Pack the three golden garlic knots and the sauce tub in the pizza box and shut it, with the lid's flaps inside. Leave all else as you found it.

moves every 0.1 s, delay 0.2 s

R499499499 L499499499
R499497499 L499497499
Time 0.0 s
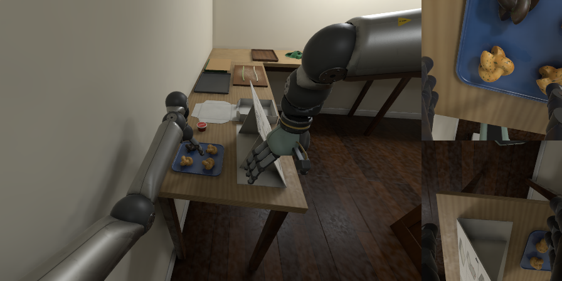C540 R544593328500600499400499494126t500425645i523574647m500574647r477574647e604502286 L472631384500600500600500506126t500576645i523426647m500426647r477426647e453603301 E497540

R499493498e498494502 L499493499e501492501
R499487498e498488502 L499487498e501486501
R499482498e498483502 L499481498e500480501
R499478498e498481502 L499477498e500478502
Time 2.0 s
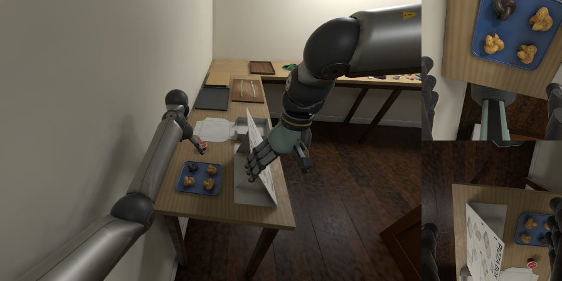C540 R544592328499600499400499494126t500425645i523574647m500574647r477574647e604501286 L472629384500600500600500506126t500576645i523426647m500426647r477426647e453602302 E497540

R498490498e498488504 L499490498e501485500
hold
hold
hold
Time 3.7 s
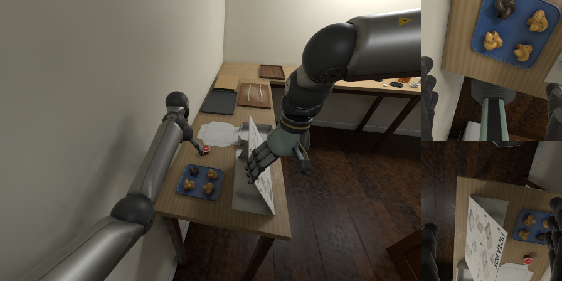C540 R544593328500600499400500494126t500425645i523574647m500574647r477574647e604502286 L472631384500600500600500506126t500576645i523426647m500426647r477426647e454603301 E497540

B502458533
B503454536
B504450539
B504449540
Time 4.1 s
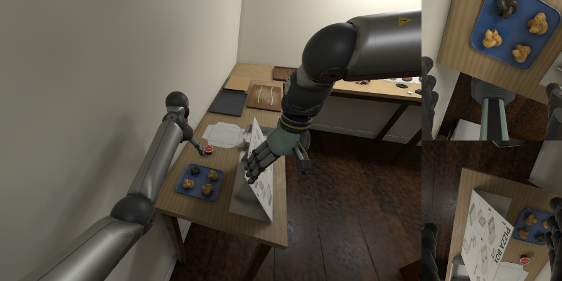C540 R544593328500600499400500494126t500425645i523574647m500574647r477574647e603502285 L472631384500600500600500506126t500576645i523426647m500426647r477426647e452603302 E497540

B504446543
B504444545
B504441546
B504439548
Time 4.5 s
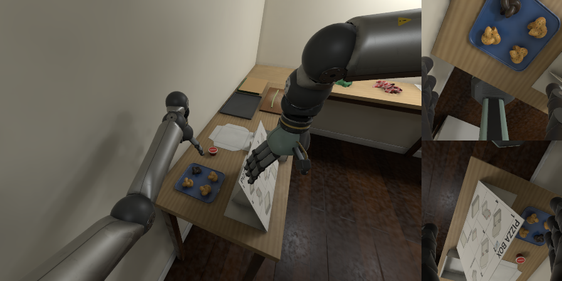C540 R544593328500600499400499494126t500425645i523574647m500574647r477574647e604502286 L472631385500600500600500506126t500576645i523426647m500426647r477426647e453603301 E497540

B504438549
B505435551
B505434552
B505433553
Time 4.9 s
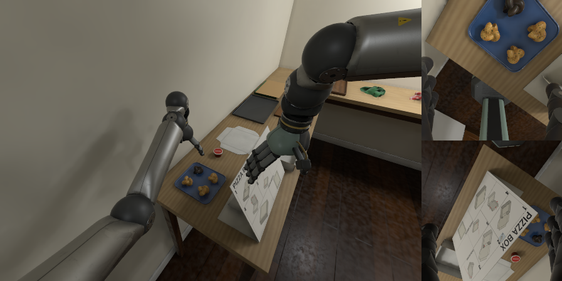C540 R544593328500600499400499494126t500425645i523574647m500574647r477574647e602502284 L472631385500600500600500506126t500576645i523426647m500426647r477426647e452603302 E497540

B505432554
B505432553
B505433552
B505432553
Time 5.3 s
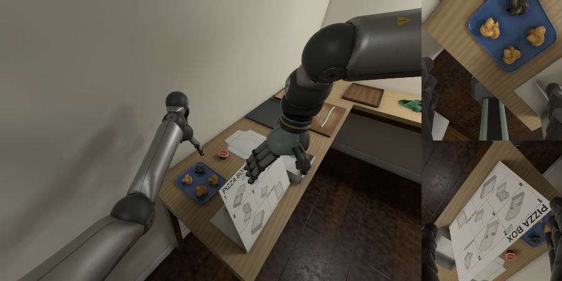C540 R544593328499600499400499494126t500425645i523574647m500574647r477574647e601502284 L472631385500600500600500506126t500576645i523426647m500426647r477426647e451603302 E497540

B506433554
B505435552
B505435551
B505436551
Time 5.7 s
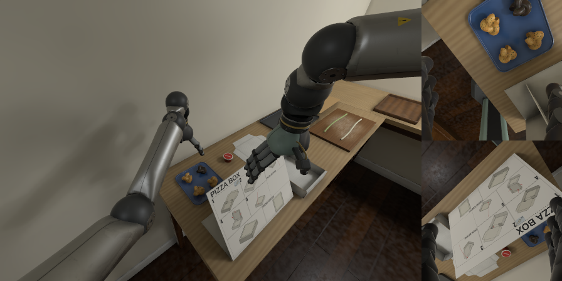C540 R544593328499600499400499494126t500425645i523574647m500574647r477574647e603502287 L472631385500600500600500506126t500576645i523426647m500426647r477426647e453603302 E497540

B505437549
B504439548
B504443545
B504443545
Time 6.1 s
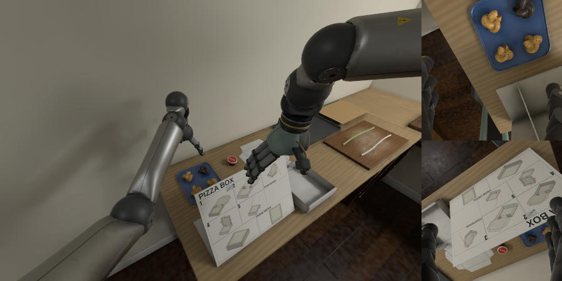C540 R544593328499600499400499494126t500425645i523574647m500574647r477574647e602501285 L472631385500600500600500506126t500576645i523426647m500426647r477426647e452603302 E497540

B504447542
B503449541
B503453537
B503455535
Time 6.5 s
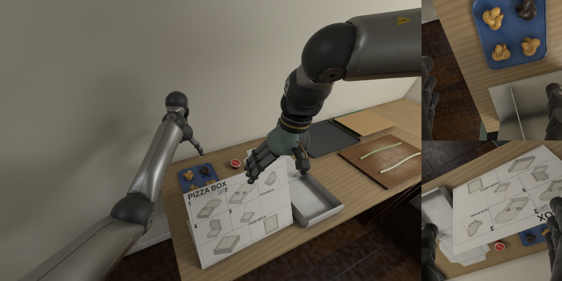C540 R544593328499600499400499494126t500425645i523574647m500574647r477574647e603501286 L472631384500600500600500506126t500576645i523426647m500426647r477426647e453603301 E497540

B502458532
B502463529
B502467526
B501470524
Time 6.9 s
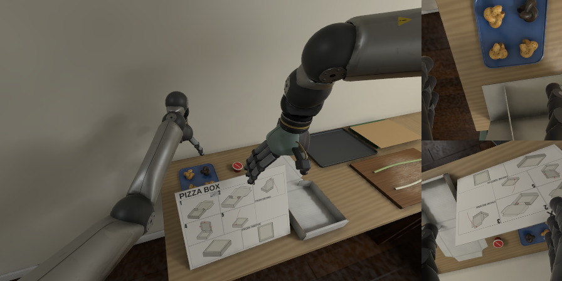C540 R544593328499600499400499494126t500425645i523574647m500574647r477574647e603501286 L472631384500600500600500506126t500576645i523426647m500426647r477426647e453603301 E497540

B501474521
B501478518
B501483514
B500487510
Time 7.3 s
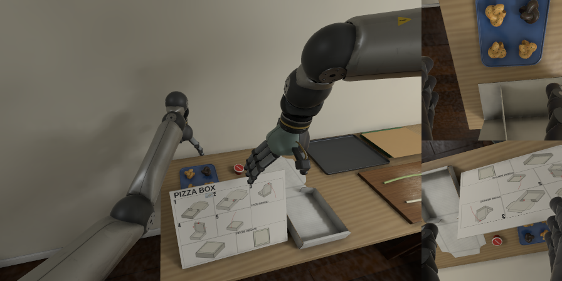C540 R543593328499600499400499494126t500425645i523574647m500574647r477574647e603501286 L472631384500600500600500506126t500576645i523426647m500426647r477426647e453603301 E497540

B500491507
B500495504
B501496501
B503493500
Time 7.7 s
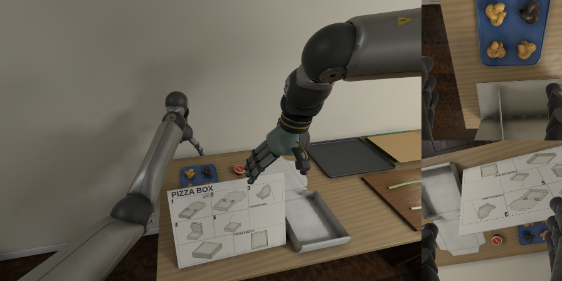C540 R543593328499600499400499494126t500425645i523574647m500574647r477574647e603501286 L472631384500600500600500506126t500576645i523426647m500426647r477426647e453603301 E497540

B507485500
B511476500
B514468500
B517461500
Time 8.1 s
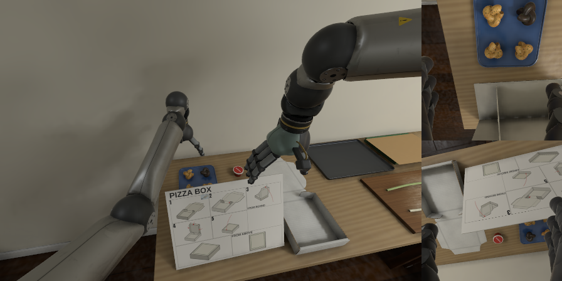C540 R544593328500600499400500494126t500425645i523574647m500574647r477574647e606502287 L473631385501600500600499506126t500576645i523426647m500426647r477426647e456603302 E497540

B520455499
B523450499
B524445500
B525442500
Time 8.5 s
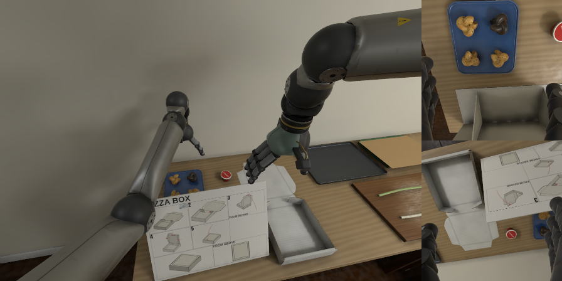C540 R544593328500600499400500494126t500425645i523574647m500574647r477574647e604502287 L472631385500600500600500506126t500576645i523426647m500426647r477426647e454603302 E497540

B527438500
B528438500
B528437500
B527439500
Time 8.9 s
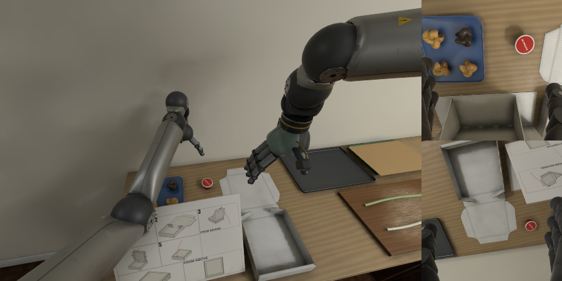C540 R544593328500600499400500494126t500425645i523574647m500574647r477574647e604502287 L472631385500600500600500506126t500576645i523426647m500426647r477426647e454603302 E497540

B527439499
B525443499
B523448500
B521453500
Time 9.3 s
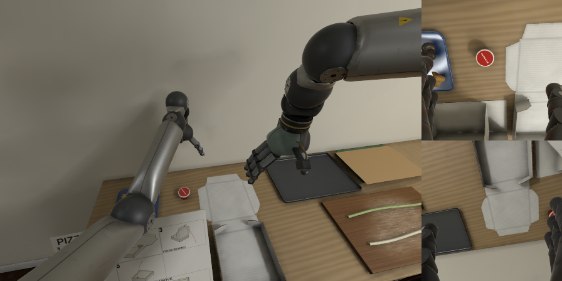C540 R544593327499600499400499494126t500425645i523574647m500574647r477574647e603501286 L472631384500600500600500506126t500576645i523426647m500426647r477426647e453603301 E497540

B519457500
B515465500
B512473500
B509480500
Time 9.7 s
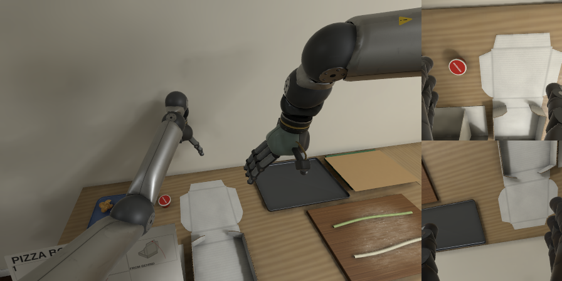C540 R543593327499600499400499494126t500425645i523574647m500574647r477574647e602501286 L471631384500600500600500506126t500576645i523426647m500426647r477426647e452603300 E497540

B506487500
hold
hold
hold
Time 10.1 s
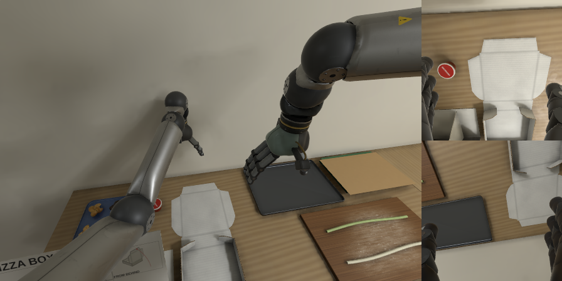C540 R543593327499600499400499494126t500425645i523574647m500574647r477574647e602501286 L471631384500600500600500506126t500576645i523426647m500426647r477426647e452603300 E497540

hold
hold
hold
L500499499 E508510
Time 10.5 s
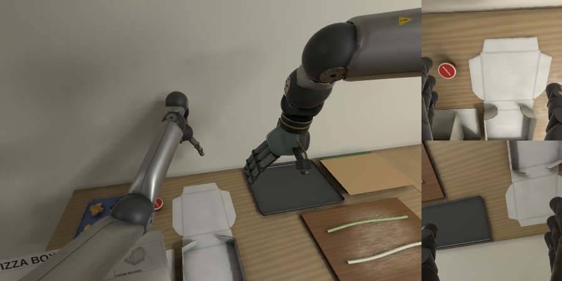C540 R544593328500600499400500494126t500425645i523574647m500574647r477574647e604501286 L472631384500600500600500506126t500576645i523426647m500426647r477426647e454603302 E497540

E524531
E541552
E547559
E535544
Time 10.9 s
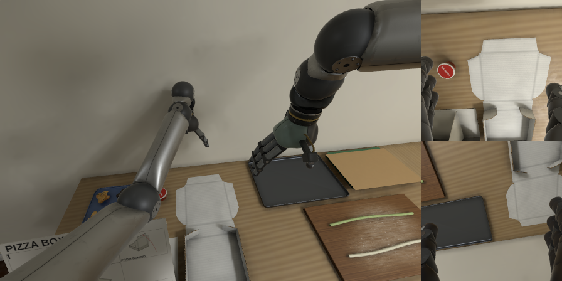C546 R552591325499600499400499502126t500425645i523574647m500574647r477574647e608499278 L485629387500600500600500498126t500576645i523426647m500426647r477426647e459601306 E502546

hold
hold
hold
hold
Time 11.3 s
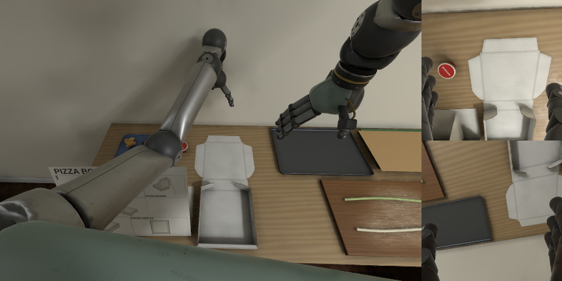C554 R563588320499600499401499514126t500425645i523574647m500574647r477574647e613496267 L503626390500600500599500486126t500576645i523426647m500426647r477426647e469598312 E508554

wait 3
B492496499
B480490499
B470485498
B469485498
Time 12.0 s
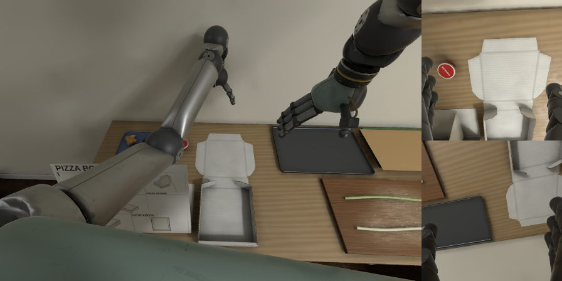C555 R563588319499600499401500514126t500425645i523574647m500574647r477574647e614496266 L504626389500600500599500486126t500576645i523426647m500426647r477426647e469598311 E509554

B478489498
hold
hold
hold
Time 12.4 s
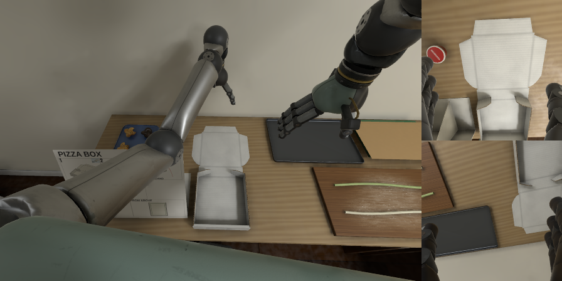C554 R563588320499600500401499514126t500425645i523574647m500574647r477574647e613496269 L504624390500600501599500486126t500576645i523426647m500426647r477426647e468599315 E509554

hold
L500497495
hold
hold
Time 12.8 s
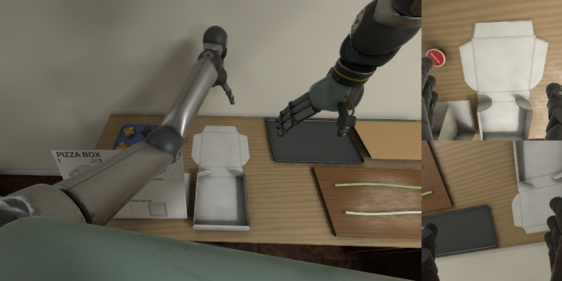C555 R563589319500600498401500514126t500425645i523574647m500574647r477574647e614496264 L504627389500600499599499486126t500576645i523426647m500426647r477426647e470598309 E509554

hold
hold
hold
Rt500499499i500501499m500501499r500501499 L498500501
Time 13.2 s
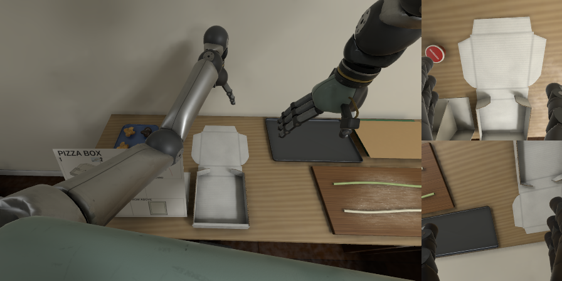C555 R563588320499600500401499514126t500425645i523574647m500574647r477574647e613497269 L504625390500600500599500486126t500576645i523426647m500426647r477426647e468598314 E509554

R499498497t500493496i500508497m500508497r500508497
Rt500483489i500518490m500518490r500518490
Rt500477483i500524485m500524485r500524485
Rt500478483i500521485m500521485r500521485
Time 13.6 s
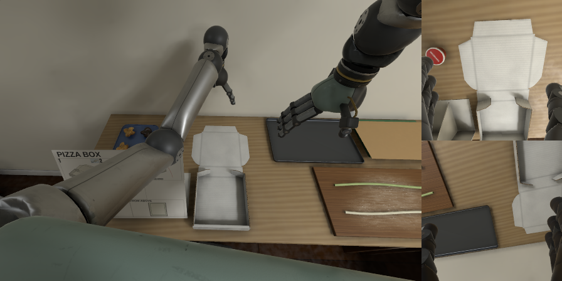C555 R563588319499600499401500514126t500424644i523575646m500575646r477575646e614496266 L504626389500600500599500486126t500576645i523426647m500426647r477426647e469598311 E509554

hold
hold
hold
hold
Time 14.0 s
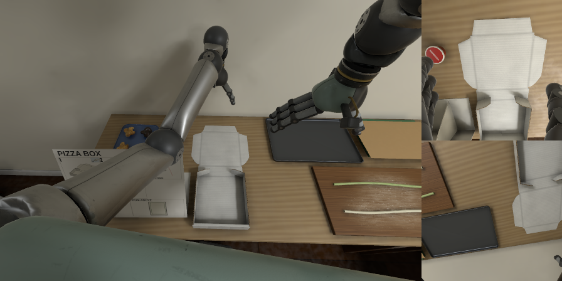C555 R563588320499600499401499514126t500401628i523599631m500599631r477599631e613496267 L504626390500600500599500486126t500576645i523426647m500426647r477426647e469598313 E509554

Ri500501499m500501499r500501499 Lt500501500i500499500m500499500r500499500
Lt500507496i500493497m500493497r500493497
Lt500516490i500483491m500483491r500483491
Lt500522484i500480488m500480488r500480488
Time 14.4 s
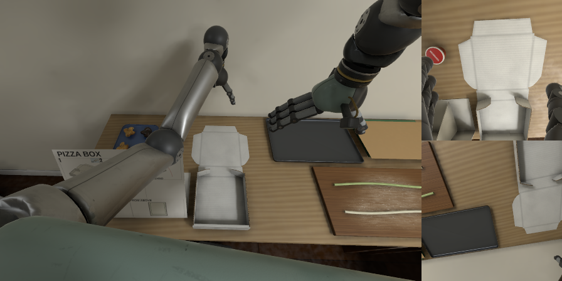C555 R563588320499600499401499514126t500398625i523601629m500601629r477601629e613496267 L504626390500600500599500486126t500576645i523425646m500425646r477425646e469598312 E509554

Lt500522483i500481487m500481487r500481487
Lt500515487i500485489m500485489r500485489
hold
hold
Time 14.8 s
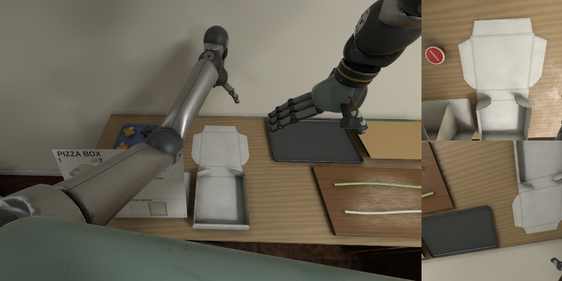C555 R563588320499600499401499514126t500398625i523601629m500601629r477601629e613496267 L504626390500600500599500486126t500597631i523405634m500405634r477405634e469598312 E509554

hold
Li500500499m500500499r500500499
L498497501502500501500
L497491505505501503500
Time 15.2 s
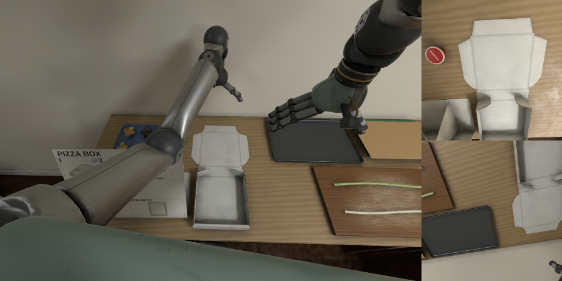C555 R563588320499600499401499514126t500398625i523601629m500601629r477601629e613496267 L504626390500600500599500486126t500602625i523398629m500398629r477398629e469598312 E509554

L497483510509502506500
L497477515513503508500
L498471518516505510500
L499465519519506512500
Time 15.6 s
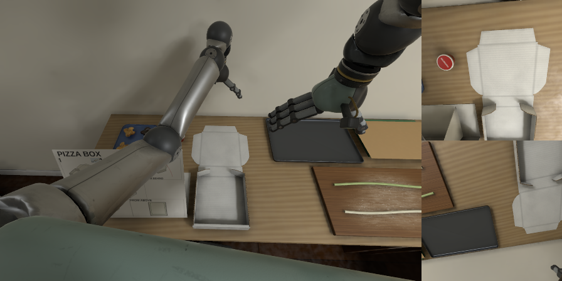C555 R563588320499600499401499514126t500398625i523601629m500601629r477601629e613496267 L504621394494599510598508484126t500602625i523399629m500399629r477399629e468597313 E509554

L502460520522507513500
L505458519524509514500e490487510
L509457516525511515500
L514459511525513516500
